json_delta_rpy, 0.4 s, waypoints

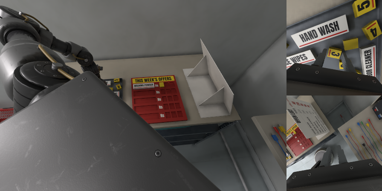R 624 -273 470, 23 19 -96, 47 -88 -6, 20. L 241 587 28, 0 0 -100, 31 -95 0, 48. Base. Head 44 58. Camera 100 49 720, 38 37 -85, 70 -72 0

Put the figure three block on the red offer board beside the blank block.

{"right": {"position": {"x": -0.2, "y": -0.2, "z": 0.1}}, "left": {"position": {"x": 0.0, "y": -0.4, "z": -4.3}}, "base": {"forward": 0.1, "left": 0.0, "turn_left": 0.0}, "head": {"pan": -0.1, "tilt": 0.0}}
